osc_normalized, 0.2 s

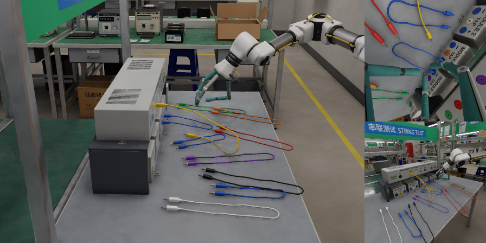R 732 -352 893, 59 1 -81, 81 3 59, 25, tips 0 -16 168, 18 9 199, -18 9 199. Base. Camera 737 1151 1460, 4 -92 -40, -100 -4 0

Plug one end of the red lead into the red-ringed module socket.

[0.000, -0.020, -0.007, 0.006, 0.002, 0.000, 0.72, 0.000, 0.000, 0.000, 0.000, 0.000, 0.000, 0.000, 0.000, 0.000, 0.005, -0.016, -0.001]
